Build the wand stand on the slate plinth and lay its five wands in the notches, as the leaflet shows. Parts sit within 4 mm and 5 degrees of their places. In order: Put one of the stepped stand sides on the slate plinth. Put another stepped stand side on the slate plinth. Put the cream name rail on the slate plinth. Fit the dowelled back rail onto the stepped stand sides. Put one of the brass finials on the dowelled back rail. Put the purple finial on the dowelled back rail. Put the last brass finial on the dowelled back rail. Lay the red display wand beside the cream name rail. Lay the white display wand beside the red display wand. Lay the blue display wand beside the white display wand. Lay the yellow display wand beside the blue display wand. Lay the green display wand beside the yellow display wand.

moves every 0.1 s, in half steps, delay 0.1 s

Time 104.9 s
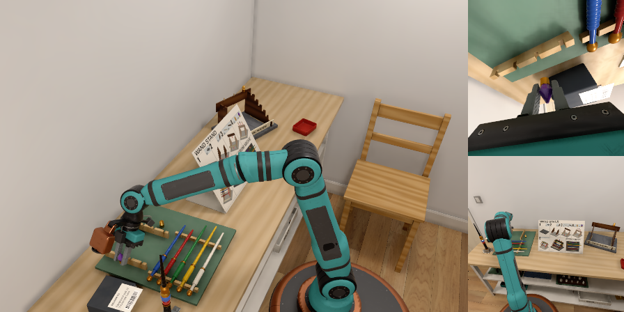C537 R410791487473588460583500444024

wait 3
R505478503500502500500
R508460511
R517444536500506502500
R528440562500512500500
R538438589500518500500
R545440604500520500500
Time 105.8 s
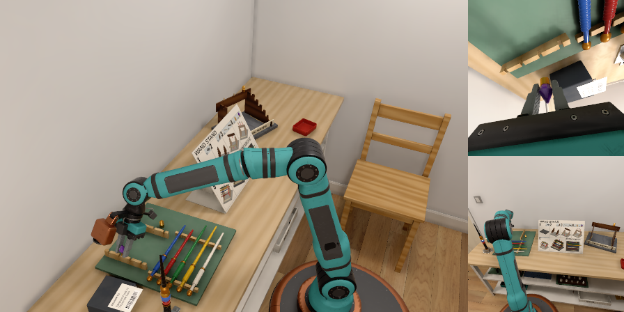C537 R412783493471588461581500441024

R549442613502522500500
R550444617502524500500
R550446617502526500500
R550448619502526500500
R548452621502528498500
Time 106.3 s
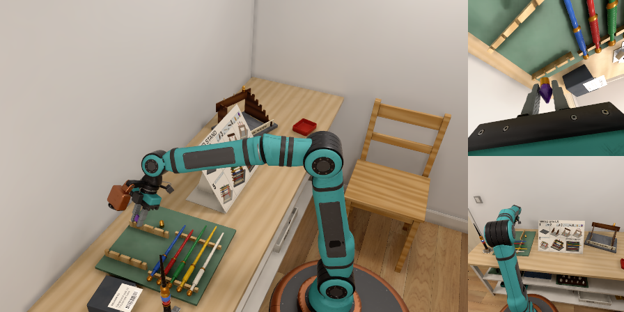C537 R422771517465588467569500428024

R549452623502530498500
R547456624502530498500
R549456625504532499500
R549460625504532497500
R549462625502534498500
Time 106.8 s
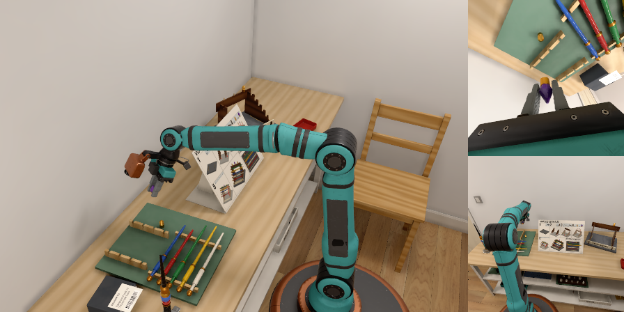C537 R432761545460588476551500414024

R547464628502534498500
R547464628502536498500
R548466630502536498500
R546470630502536498500
R546474630504536499500
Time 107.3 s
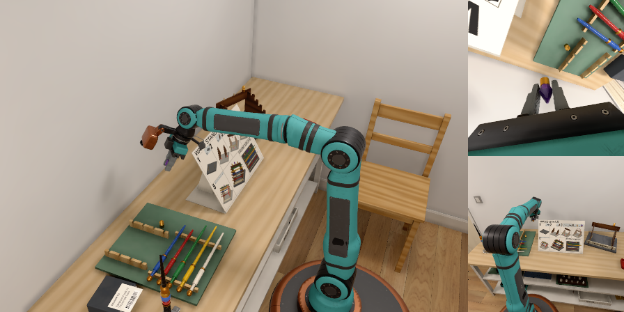C537 R443753574456589487526499403024

R546476630502538500500
R546478630502538500500
R546480632502538498500
R546484632502538498500
R546486632502538500500
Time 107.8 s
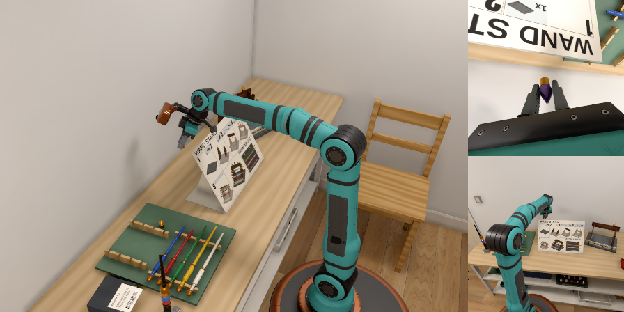C537 R453748603455589501497499400024

R546488632502538500500
R547490634502538500500
R547494634502538500500
R549496633502538502500
R548496632502538502500
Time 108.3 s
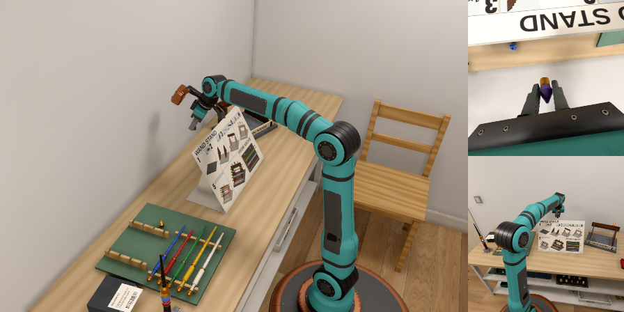C537 R464746633458590513468499405024

R548498632502536502500
R548500630502536502500
R548502630504536501500
R548504630504536501500
R548504630504534499500
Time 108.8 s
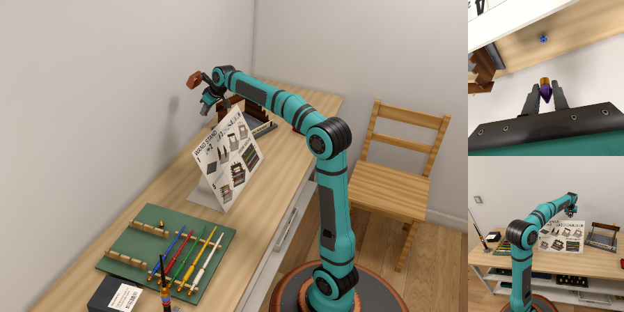C537 R475746663462589526443499418024

R550504631502532500500
R552506629502532502500
R552506629502532502500
R551506627504530501500
R551506627504528499500
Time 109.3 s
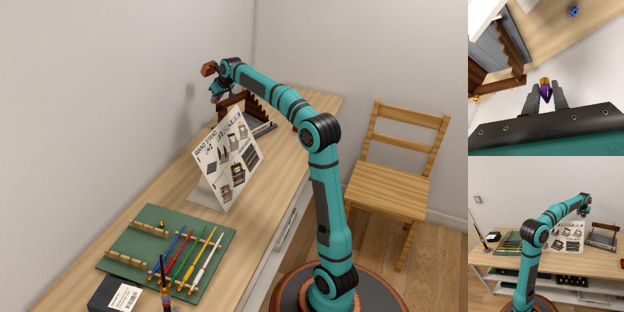C537 R486747692469588535424499435024

R553508627502528500500
R553510627502526500500
R555512626502526500500
R553512623502522500500
R551514615502520500500
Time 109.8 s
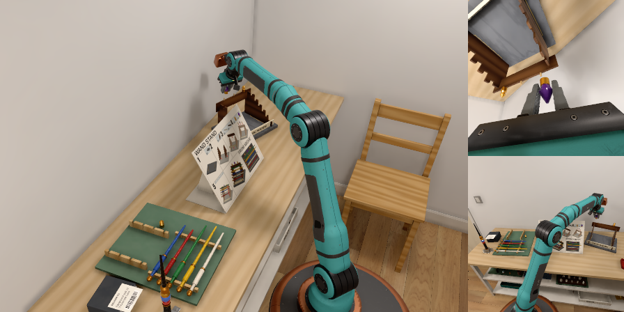C537 R498750721477588542412500452024

R544522598502518500500
R536530575502514500500
R522532543
R511530516
R502518500
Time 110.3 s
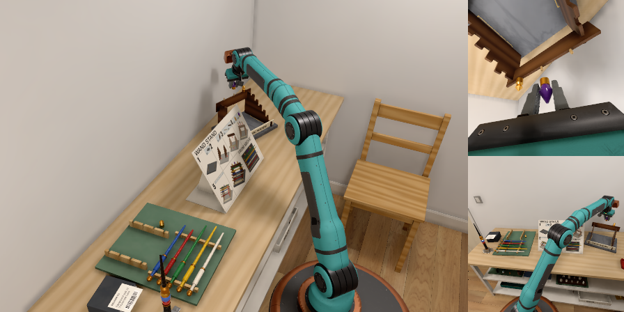C537 R507756742483588545407500464024

hold
hold
hold
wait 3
R499496494
hold
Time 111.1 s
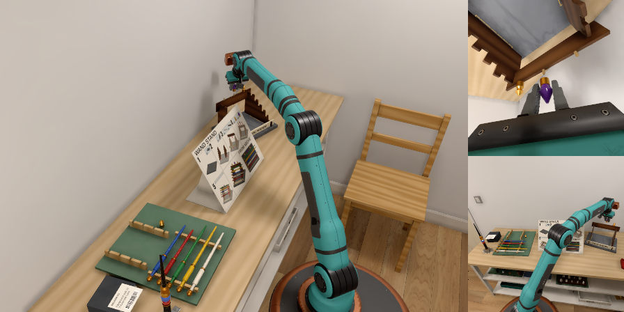C537 R507759743483588545407500464024

hold
R501496496
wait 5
R502502498
R502508498500502502500
R502512498
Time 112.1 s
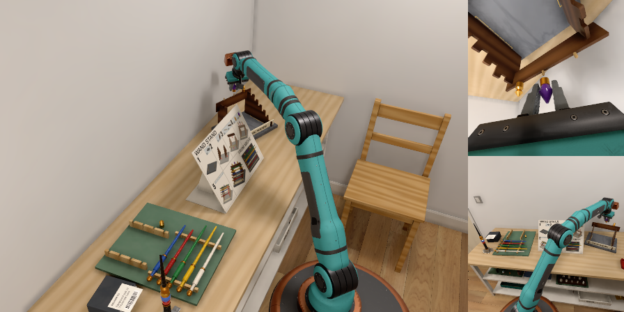C537 R507760742483588545407500464024

R502512498
R502512498
R502512498
R502514498
R502516498
